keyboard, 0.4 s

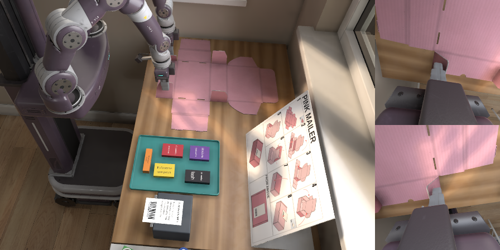R -53 967 914, 9 100 -1, -6 -1 -100, 0. L -41 967 1117, 9 100 1, -6 1 -100, 0. Base. Camera 1766, 3 80 60, 100 -4 0

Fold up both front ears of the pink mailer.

R> d1 f29 w20 L> a2 f28 s20
